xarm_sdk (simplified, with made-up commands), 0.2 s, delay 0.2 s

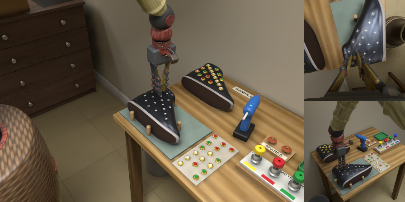R 644 110 112, 1 0 -100, -100 -4 -1, 19. Camera 226 -577 694, 38 68 -63, 88 -48 0
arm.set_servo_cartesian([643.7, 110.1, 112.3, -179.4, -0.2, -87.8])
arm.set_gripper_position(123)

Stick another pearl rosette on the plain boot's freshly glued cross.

arm.set_servo_cartesian([642.8, 109.7, 109.8, -179.4, -0.2, -87.8])
arm.set_gripper_position(219)
